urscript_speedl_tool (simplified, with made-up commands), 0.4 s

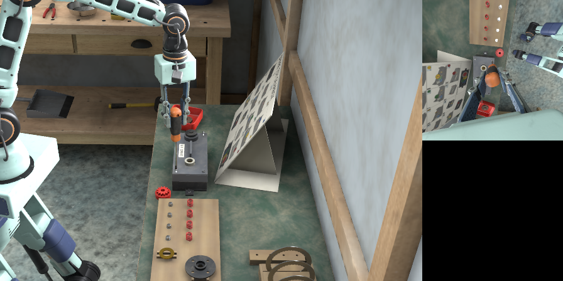R -76 803 1299, -1 100 0, -93 -1 -37, 32. Base. Camera 1051, 1 56 83, 100 -3 0

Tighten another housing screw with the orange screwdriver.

speedl(in_tool([0.000, 0.000, 0.000, 0.00, -0.01, 1.94]), a=5)
rq_move(213)
set_base([0.000, 0.000, 0.000])
